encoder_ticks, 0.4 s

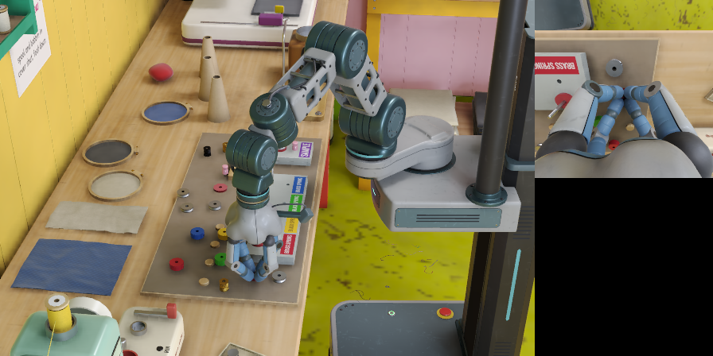R joints -38 -18 29 87 0 64 17, 435 459 40, 0 0 -100, 78 63 0, 8, tips 0 -14 156, 13 0 157, 0 14 156, -13 0 157. Torso joints 531. Base. Camera 366 1797 1096, 3 -84 -54, -100 -2 -1
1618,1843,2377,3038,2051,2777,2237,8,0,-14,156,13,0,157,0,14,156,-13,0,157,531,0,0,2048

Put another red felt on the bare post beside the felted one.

1663,1828,2229,3133,2051,2830,2206,0,0,-12,156,9,0,155,0,9,155,-8,0,154,531,0,0,2048
